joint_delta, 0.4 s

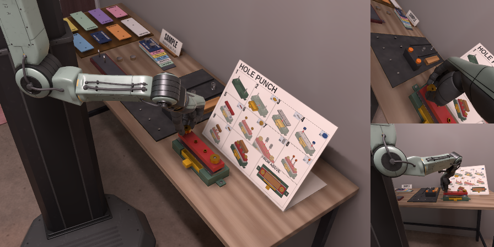R joints -56 -4 100 35 -83 -71, 186 383 82, -1 1 -100, -59 81 1, 18, tips 20 37 148, 30 72 150, 8 77 150, -14 51 67. Torso joints 815. Base. Camera 1073 6 921, -70 30 -65, 39 92 0

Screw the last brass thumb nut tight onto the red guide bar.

R441423571374680804485t501518495i499491497m499490496r500500500 B500500500
